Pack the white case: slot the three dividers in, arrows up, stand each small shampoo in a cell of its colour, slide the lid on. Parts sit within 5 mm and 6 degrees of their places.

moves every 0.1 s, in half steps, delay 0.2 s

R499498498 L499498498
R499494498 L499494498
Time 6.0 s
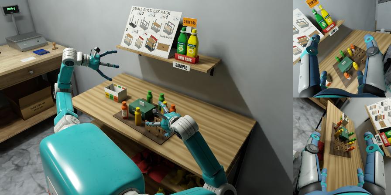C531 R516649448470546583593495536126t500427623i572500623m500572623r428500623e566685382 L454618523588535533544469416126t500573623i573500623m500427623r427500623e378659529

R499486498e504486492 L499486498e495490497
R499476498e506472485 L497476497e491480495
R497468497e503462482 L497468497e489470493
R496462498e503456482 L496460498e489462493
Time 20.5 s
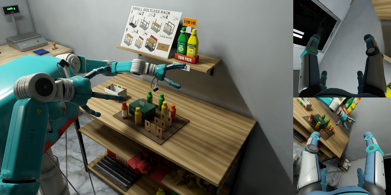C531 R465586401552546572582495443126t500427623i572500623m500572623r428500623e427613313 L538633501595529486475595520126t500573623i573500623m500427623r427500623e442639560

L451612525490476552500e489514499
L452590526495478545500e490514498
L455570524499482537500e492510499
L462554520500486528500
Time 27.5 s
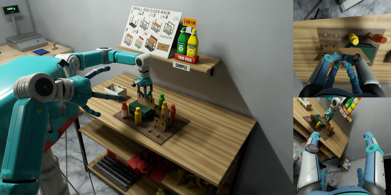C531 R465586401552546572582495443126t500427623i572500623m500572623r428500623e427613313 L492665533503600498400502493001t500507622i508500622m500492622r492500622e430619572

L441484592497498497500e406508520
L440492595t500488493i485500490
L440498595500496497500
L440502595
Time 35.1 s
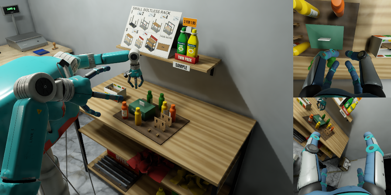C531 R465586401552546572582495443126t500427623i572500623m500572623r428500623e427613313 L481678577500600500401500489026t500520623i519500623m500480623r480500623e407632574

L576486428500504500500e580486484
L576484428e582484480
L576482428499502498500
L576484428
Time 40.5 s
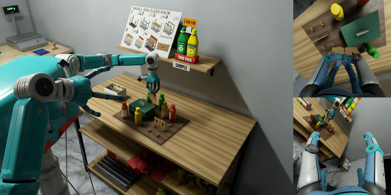C531 R465586401552546572582496443126t500427623i572500623m500572623r428500623e427613313 L504675555502600495409504541001t500507621i507500621m500492621r493500622e432628569

L432494563496538498500
L429498565496538498500
L426502571496538501500
L423506573496538501500
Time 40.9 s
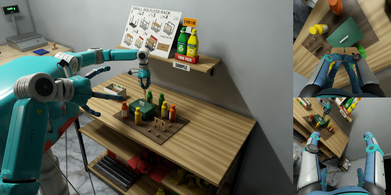C531 R465586401552546572582495443126t500427623i572500623m500572623r428500623e427613313 L490674568501600491424507565001t500507621i507500621m500492621r493500622e417623575

L422508576497538500500
L420510576498538501500
L418510577498538501500
L419512578497536503500
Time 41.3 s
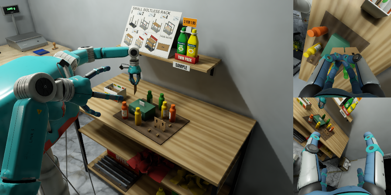C531 R465586401552546572582495443126t500427623i572500623m500572623r428500623e427613313 L472676584498599488446509583001t500507621i507500621m500492621r493500622e403622577

L421512577497536503500
L421512577498536501500
L420510576498532501500
L420510576498526501500
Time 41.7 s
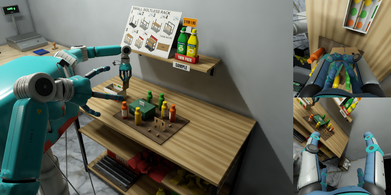C531 R465586401552546572582495443126t500427623i572500623m500572623r428500623e427613313 L455678601493599487470511595001t500507621i507500621m500492621r493500622e394621577

L422512576498520501500
L426512573501514502500
L439508558501508502500
L456504541500504500500
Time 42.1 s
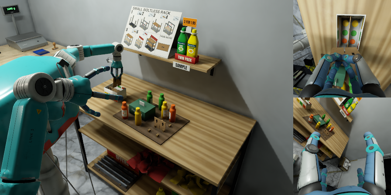C531 R465586401552546572582495443126t500427623i572500623m500572623r428500623e427613313 L437681617490599486484512598001t500507621i507500621m500492621r493500622e390620577

L476502522
Li476501482m501521485r525501481
L500498500i476501482m501521485r525501481
Li476501482m501521485r525501481
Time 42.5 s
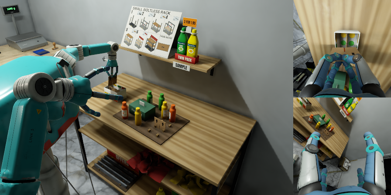C531 R465586401552546572582495443126t500427623i572500623m500572623r428500623e427613313 L431682623490599486486512598001t500507621i507500621m500492621r493500622e389619577

Li476501482m501521485r525501481
Li476501482m501521485r525501481
Li476502482m501521485r525501481
L500498500i476502482m501521485r525502481
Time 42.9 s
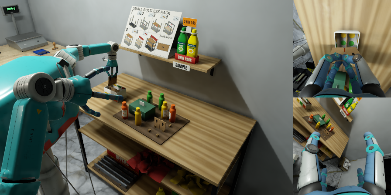C531 R465586401552546572582495443126t500427623i572500623m500572623r428500623e427613313 L431682623489599486486512598001t500507621i507500621m500492621r493500622e389619577

Li476502482m501521485r525502481
Li476502482m501521485r525502481
L500498500i476502482m501521485r525502481
Li476502482m501521485r525502481
L497500503502502499500i476502482m501521485r525502481
L494504505502502496500i476502482m501521485r525502481
L492510506499502496500i476502482m501521485r525502481
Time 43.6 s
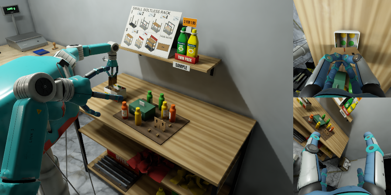C531 R465586401552546572582495443126t500427623i572500623m500572623r428500623e427613313 L431682623489599487486512598001t500507621i507500621m500492621r493500622e389619577

L494512505i476502482m501521485r525502481
L497514503i476502482m501521485r525502481
L498514501i476502482m501521485r525502481
L501512502i476502483m501521485r525502481
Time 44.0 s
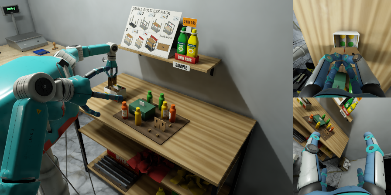C531 R465586401552546572582495443126t500427623i572500623m500572623r428500623e427613313 L430684624491599487488512598001t500507621i507500621m500492621r493500622e389621577

L503506503i476502482m501521485r525502480
L501502504503500497500i476502482m501521485r525502480
L500502500505500496500i476502483m501521486r525502481
L496506495508500494500i476502483m501521486r525502481
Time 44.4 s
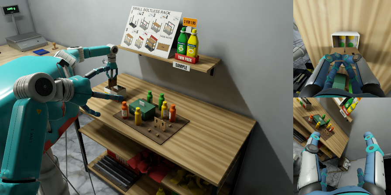C531 R465586401552546572582495443126t500427623i572500623m500572623r428500623e427613313 L431687625492599487488512599001t500507621i507500622m500492621r493500622e390622576

L492512491512500490500i476502483m501521486r525502481
L490516490516500487500i477502483m501521486r525502481e446504487
L490518490514500489500i477502483m501520486r524502481
L494516492509498492500i477502483m501520486r524502481
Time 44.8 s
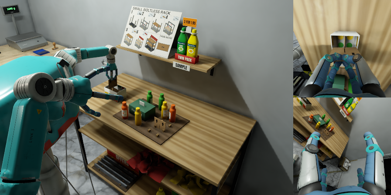C531 R465586401552546572582495443126t500427623i572500623m500572623r428500623e427613313 L430689624496600493488507599001t500507621i507500622m500492621r493500622e384623575

L497508497505498496500i477502483m501520486r524502482
L500500500i477502484m501519487r524502482
Li478502484m501519487r524502482
Lt500484489i478503484m501519487r524502482
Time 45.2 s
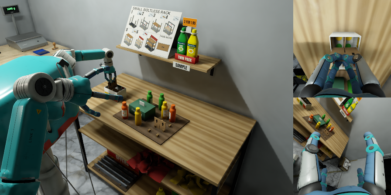C531 R465586401552546572582495443126t500427623i572500623m500572623r428500623e427613313 L429692623502600501488500599001t500507621i507500622m500492621r493500622e377624573

L500506500500502500500i478503484m501519487r524503482
L500524503498506501500i478503484m501519487r524503482
L500536503498506501500i478503484m501519487r524503482
L500540503i478503484m501519487r523503483
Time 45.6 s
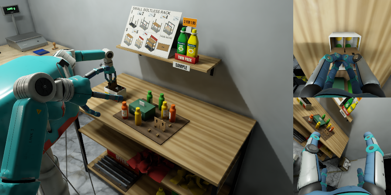C531 R465586401552546572582495443126t500427623i572500623m500572623r428500623e427613313 L429695623502600500490500600001t500507621i507500622m500492621r493500622e378626573

L500538500i478503484m501519487r523503483
L500530500i478503484m501519487r523503482
L498518501i478503484m501519487r523503482
L500506500i478503484m501519487r523503483
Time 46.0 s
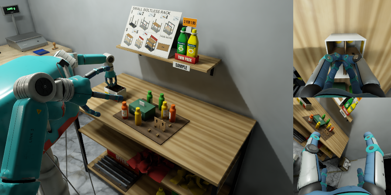C531 R465586401552546572582495443126t500427623i572500623m500572623r428500623e427613313 L429702623501600500491500600001t500507621i507500622m500492621r493500622e380629572

Li478503484m501519487r524503483
Li478503484m502519487r524503483
Li478503484m502519487r524503482
Lt500491495i488502493m501510494r513502492
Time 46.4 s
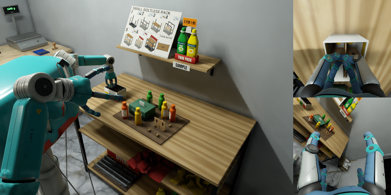C531 R465586401552546572582495443126t500427623i572500623m500572623r428500623e427613313 L429704623501600500491500600001t500507621i507500622m500492621r493500622e381631572

L498496501t500499500i499500500m500501500r501500500
Lt500502500i501500500m500499500r498500500
L498496501t500503500i503500500m500497500r497500500
L500484500t500504499i503500499m500497499r497500499
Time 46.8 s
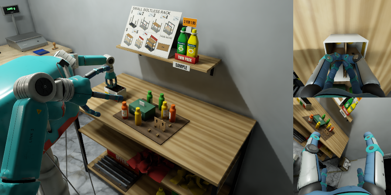C531 R465586401552546572582495443126t500427623i572500623m500572623r428500623e427613313 L429704623501600500491500600004t500508622i508500622m500491622r491500623e381631572

L499464498t500508500i509500500m500491500r492500500
L505450491t500510500i511500500m500489501r490500500
L516442479t500507501i509500501m500492502r492500501
L533448461498498501500i505500501m500496501
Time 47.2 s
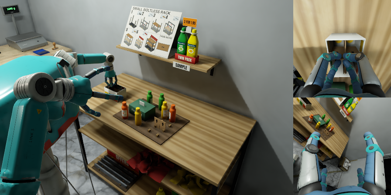C531 R465586401552546572582495443126t500427623i572500623m500572623r428500623e427613313 L429698622501600500491500600018t500516622i515500622m500484622r485500622e379627573

L550462438497496500500t500501501
L562476427499490498500
L563484426500480500500
L557488433498472501500
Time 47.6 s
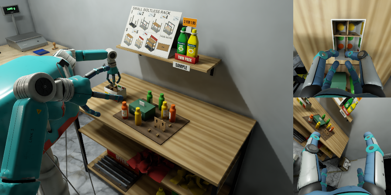C531 R465586401552546572582495443126t500427623i572500623m500572623r428500623e427613313 L440689611502600500487501599026t500520623i520500623m500480623r480500623e378624573

L547492444498468501500
L544494449498464501500
L542496450498462501500
L545496448500462500500
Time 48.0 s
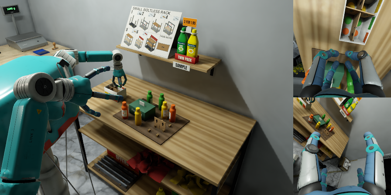C531 R465586401552546572582495443126t500427623i572500623m500572623r428500623e427613313 L450688599501600500468500595026t500520623i520500623m500480623r480500623e382625574

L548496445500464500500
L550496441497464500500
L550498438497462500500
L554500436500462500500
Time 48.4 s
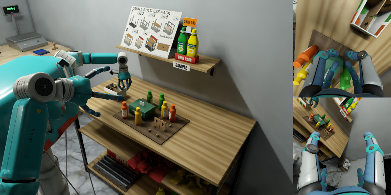C531 R465586401552546572582495443126t500427623i572500623m500572623r428500623e427613313 L462688585501600500440500580026t500520623i520500623m500480623r480500623e390629574

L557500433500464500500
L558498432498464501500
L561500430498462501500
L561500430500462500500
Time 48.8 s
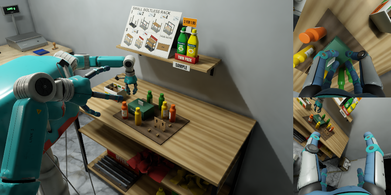C531 R465586401552546572582495443126t500427623i572500623m500572623r428500623e427613313 L473688573501600501423500564026t500520623i520500623m500480623r480500623e399633574

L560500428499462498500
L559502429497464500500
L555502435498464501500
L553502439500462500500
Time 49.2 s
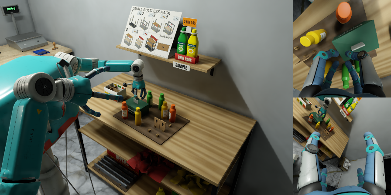C531 R465586401552546572582495443126t500427623i572500623m500572623r428500623e427613313 L488689555500600500407500537026t500520623i520500623m500480623r480500623e417640569

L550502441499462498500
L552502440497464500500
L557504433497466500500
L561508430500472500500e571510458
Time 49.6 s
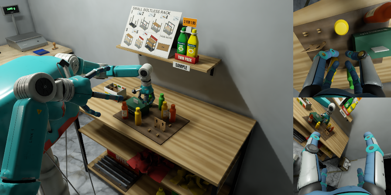C531 R465586401552546572582495443126t500427623i572500623m500572623r428500623e427613313 L500690542500600500400500510026t500520623i520500623m500480623r480500623e431645561

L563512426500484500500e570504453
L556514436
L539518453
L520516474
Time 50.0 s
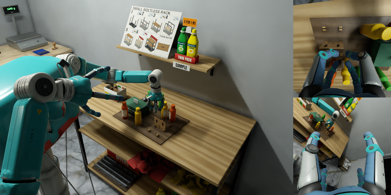C531 R465586401552546572582495443126t500427623i572500623m500572623r428500623e427613313 L513693526500600500400500496026t500520623i520500623m500480623r480500623e446647550

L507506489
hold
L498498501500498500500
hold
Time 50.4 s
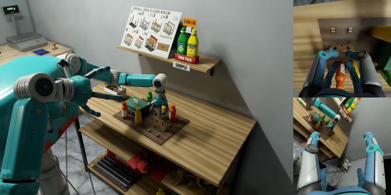C531 R465586401552546572582495443126t500427623i572500623m500572623r428500623e427613313 L516695523500600500400500496026t500520623i520500623m500480623r480500623e449649547

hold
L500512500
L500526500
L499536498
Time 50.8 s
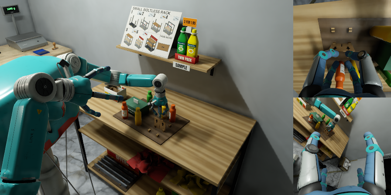C531 R465586401552546572582495443126t500427623i572500623m500572623r428500623e427613313 L516697523500600500400500495026t500520623i520500623m500480623r480500623e449649547

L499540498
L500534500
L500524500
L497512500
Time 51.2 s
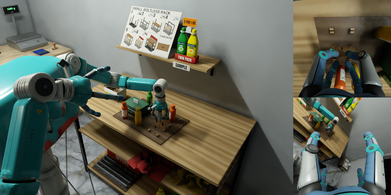C531 R465586401552546572582495443126t500427623i572500623m500572623r428500623e427613313 L516704523500600500400500495026t500520623i520500623m500480623r480500623e448651545

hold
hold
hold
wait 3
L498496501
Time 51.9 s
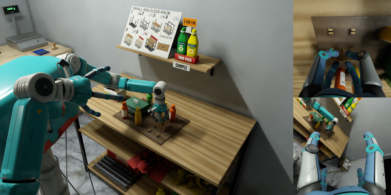C531 R465586401552546572582495443126t500427623i572500623m500572623r428500623e427613313 L516707523500600500400500495026t500520623i520500623m500480623r480500623e448652544

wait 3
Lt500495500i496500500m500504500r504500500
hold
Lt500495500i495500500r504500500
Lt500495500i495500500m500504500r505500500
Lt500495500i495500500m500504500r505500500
